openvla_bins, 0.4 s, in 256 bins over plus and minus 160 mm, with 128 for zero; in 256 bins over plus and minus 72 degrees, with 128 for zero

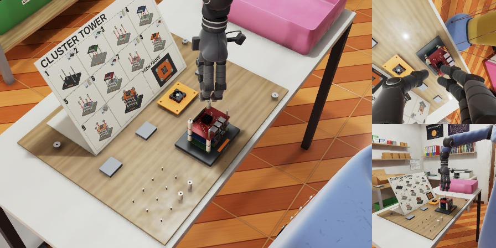R 54 -89 1251, -7 79 61, 24 61 -75, 23, tips 0 -24 177, 15 24 178, -15 19 178. Camera 1088, 0 -62 -78

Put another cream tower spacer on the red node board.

110 171 92 129 128 128 51 128 128 128 128 128 128 128 129 128
